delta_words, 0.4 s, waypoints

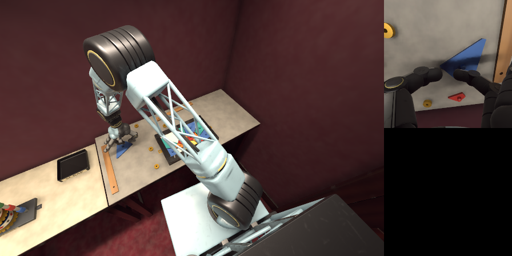R -419 793 506, -2 100 -2, -94 -3 -33, 19, tips 0 -22 158, 30 122 159, 0 20 160, -30 122 160. Base. Head -24 52. Camera 1705, 0 79 62, 100 0 0

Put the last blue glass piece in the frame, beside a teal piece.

R left 44 down 23 near 1 ccw 1 open 1t500500499i500503497m500500500r500503497 B500500500
